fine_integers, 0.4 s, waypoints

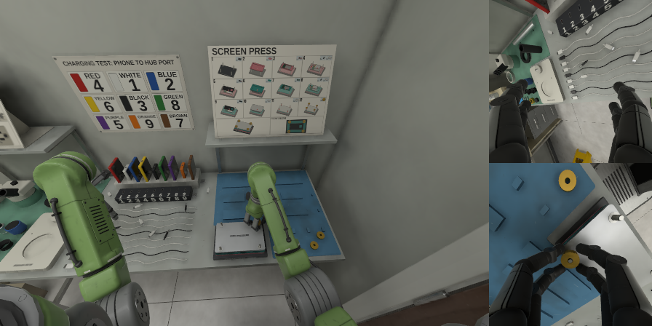R 484 -32 73, 0 0 -100, -79 61 0, 16, tips 19 -16 147, 18 16 146, -18 16 147, -18 -16 147. L 417 505 223, 19 47 -86, -26 -82 -50, 126, tips 18 74 147, 18 -74 146, -18 -74 146, -18 74 147. Base. Camera 116 4 715, 74 3 -68, 4 -100 0
48377,-3210,7268,13917,-28138,15,1618,1856,-1586,14709,1842,1632,14649,-1842,1611,14691,-1842,-1641,14687,41701,50499,22340,-25884,4110,-1661,12610,1842,7407,14657,1842,-7387,14640,-1842,-7427,14650,-1842,7398,14659,0,0,0

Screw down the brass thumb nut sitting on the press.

48404,-3162,7278,24928,-19063,12,1652,1871,-1564,14708,1842,1608,14682,-1842,1599,14699,-1842,-1616,14694,41705,50493,22331,-25881,4106,-1668,12610,1842,7401,14657,1842,-7365,14649,-1842,-7410,14652,-1842,7409,14653,-11,-1,1
